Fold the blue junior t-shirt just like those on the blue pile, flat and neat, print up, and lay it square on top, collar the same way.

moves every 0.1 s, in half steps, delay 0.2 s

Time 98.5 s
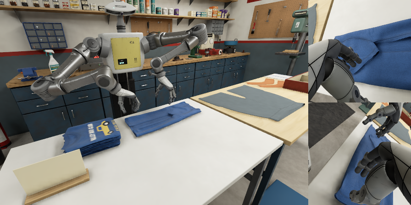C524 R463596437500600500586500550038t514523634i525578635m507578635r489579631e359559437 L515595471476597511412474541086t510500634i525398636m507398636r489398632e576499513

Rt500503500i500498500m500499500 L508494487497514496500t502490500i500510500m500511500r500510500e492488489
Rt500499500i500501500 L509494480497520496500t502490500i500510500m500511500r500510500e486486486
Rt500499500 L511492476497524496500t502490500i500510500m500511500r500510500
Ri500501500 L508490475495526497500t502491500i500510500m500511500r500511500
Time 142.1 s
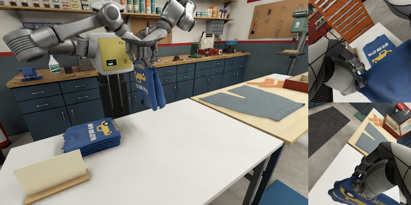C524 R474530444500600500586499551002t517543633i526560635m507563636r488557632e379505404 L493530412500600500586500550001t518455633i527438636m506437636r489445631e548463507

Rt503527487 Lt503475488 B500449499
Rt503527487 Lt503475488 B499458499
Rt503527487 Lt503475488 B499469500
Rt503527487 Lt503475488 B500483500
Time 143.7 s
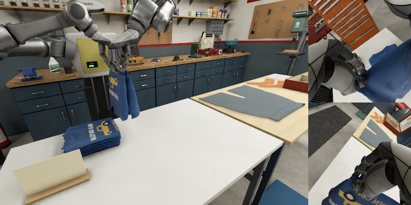C524 R450530429500600500586500551002t517543633i526560635m507563636r488556631e350506387 L469530397500600500586500550001t518455633i527438636m506437636r489445631e518464488

Rt503527487 Lt503475488
Rt503527487 Lt503475488
Rt503527487 Lt503475488
Rt503527487 Lt503475488
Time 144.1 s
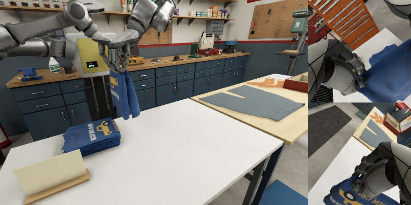C524 R449530429500600500586500551002t517543633i526560635m507563636r488556631e350506387 L468530397500600500586500551001t518455633i527438636m506437636r489445631e518464488

Rt503527487 Lt503475488
Rt503527487 Lt503475488
Rt503527487 Lt503475488
Rt503527487 Lt503475488
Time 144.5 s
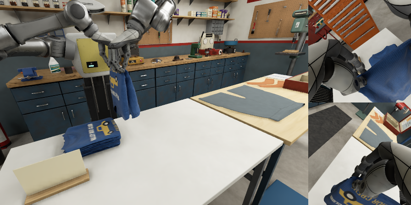C524 R449530429500600500586500551002t517543633i526560635m507563636r488556631e350506387 L469530397500600500586500550001t518455633i527438636m506437636r489445631e518464488

Rt503527487 Lt503475488
Rt503527487 Lt503475488
Rt503527487 Lt503475488
Rt503527487 Lt503475488
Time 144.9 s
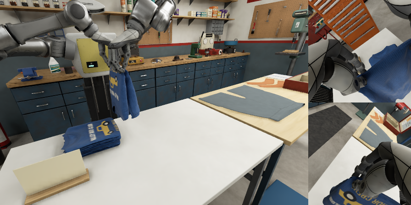C524 R449530429500600500586500551002t517543633i526560635m507563636r488556631e350506387 L469530397500600500586500550001t518455633i527438636m506437636r489445631e518464488

Rt503527487 Lt503475488
Rt503527487 Lt503475488
Rt503527487 Lt503475488
Rt503527487 Lt503475488
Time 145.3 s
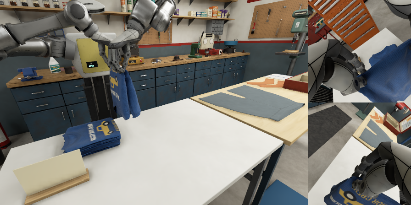C524 R449530429500600500586500551002t517543633i526560635m507563636r488556631e350506387 L469530397500600500586500550001t518455633i527438636m506437636r489445631e518464488

Rt503527487 Lt503475488
Rt503527487 Lt503475488
Rt503527487 Lt503475488
Rt503527487 Lt503475488
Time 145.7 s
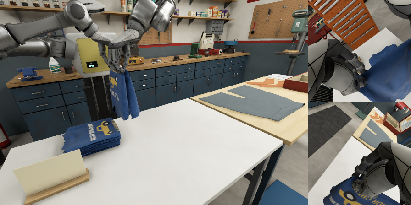C524 R449530429500600500586500551002t517543633i526560635m507563636r488556631e350506387 L469530397500600500586500550001t518455633i527438636m506437636r489445631e518464488

Rt503527487 Lt503475488
Rt503527487 Lt503475488
R498498502t503527487 L498498502t503475488
R494498501t503527487 L494498499t503475488
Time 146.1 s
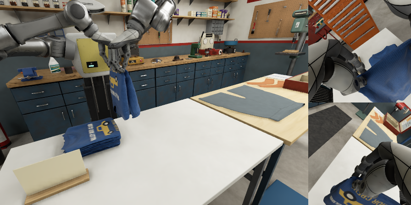C524 R449530429500600500586500551002t517543633i526560635m507563636r488556631e350506387 L469530397500600500586500550001t518455633i527438636m506437636r489445631e518464488

R490498498t503527487 L487498496t503475488
R483498492498500502500t503527487 L481498493498500502500t503475488
R474498488499500504500t503527487 L474496488497500505500t503475488
R467498485497500505500t503527487 L467498485497500505500t503475488
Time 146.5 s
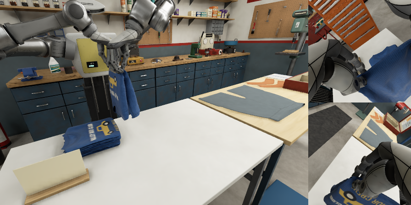C524 R448530429500600500586500551002t517543633i526560635m507563636r488556631e349506387 L467530397500600500586500550001t518455633i527438636m506437636r489445631e518464487

R461498482497500507500t503527487 L461498480497500505500t503475488
R454498478497502507500t503527488 L456496476495500507500t503475488
R452498477495502507500t503527488 L452498477495502507500t503475488
R452498475495500509500t503527487 L450498475495502507500t503475488
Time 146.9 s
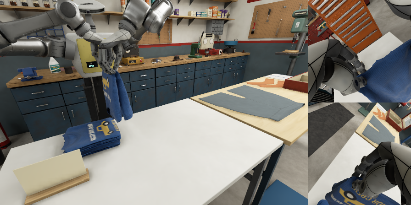C524 R442530425497600498586504550002t517543633i526560635m507563636r488556631e343505388 L461530393497600498586504551001t518455633i527438636m506437636r489445631e515465483

R451498473495500509500t503527487 L450498473495500509500t503475488
R450498473495500509500t503527487 L450498473495500509500t503475488
R450498475495500509500t503527487 L450498473493500509500t503475489
R450498475495502509500t503527487 L450498475493500509500t503475489
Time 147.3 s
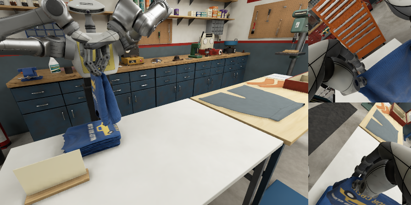C524 R430530417491599495586511549002t517543634i526560635m507563636r488556631e333503389 L448530385490599495586511550001t518455633i527438636m506437636r489445631e511469477

R450498475495502509500t503528487 L450498475493502509500t503475489
R450498475494500511500t503528487 L450498475495502509500t503475488i495518493
R452498475494500511500t503528487 L450500475495500509500t503475488
R452500475496502511500t503528487 L450498473493500509500t503475488
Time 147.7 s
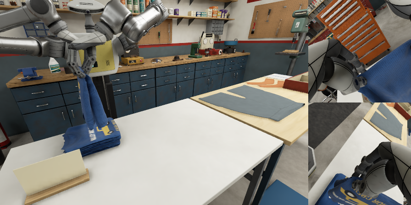C524 R418530411485598491586517548002t517543634i526560635m507563636r488556631e324501392 L437530379484598491586518548001t518455633i527438636m506437636r489445631e506473470

R452500475496502511500t503528487 L450500475494500511500t503475488i497519492m500511495
R450498475494500511500t503528487 L450500475494500511500t503475488
R450498475494500511500t503528487 L450500473494500511500t503475488
R452500475494502511500t503528488m499488495e468484517 L448500475494502511500t503475488r500501500
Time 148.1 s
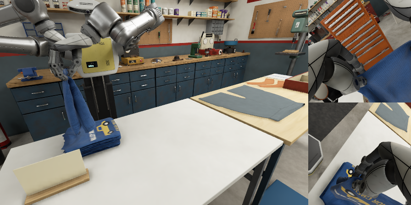C524 R408530405478597489585524547002t517543634i526560635m507562636r488556631e316498395 L426530373478597488585525547001t518455633i525437636m506438636r489445631e500478464

R452502475494502511500t503528488e470486517 L450502475494502511500t503475488
R452502475494500511500t503528487r500498500 L452502475491500509500t503475488
R452502477494500511500t503528487i496484494 L452502475491500509500t503475488
R452502477496500511500t503529487 L452502477494500511500t503475488
